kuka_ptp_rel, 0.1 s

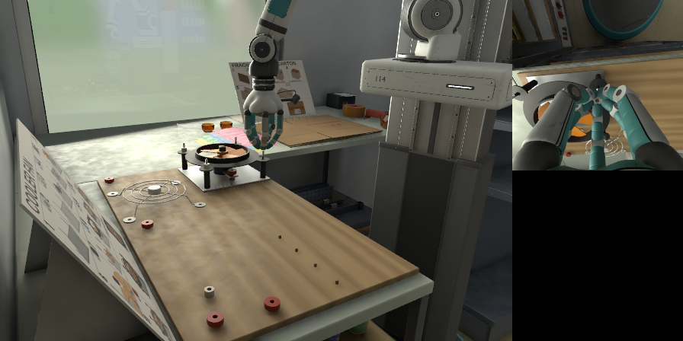R joints 53 31 129 0 20 -68, 297 -314 940, 0 0 -100, 96 27 0, 10, tips 0 -13 146, 13 -4 146, 8 11 146, -8 10 146, -13 -4 146. Torso joints 809. Base. Camera 1072 445 1243, -66 -67 -33, -71 70 1

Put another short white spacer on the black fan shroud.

PTP_REL {A1 -0.05, A2 0.03, A3 0.09, A4 0.00, A5 -0.13, A6 0.05}
GRIP(0.0)
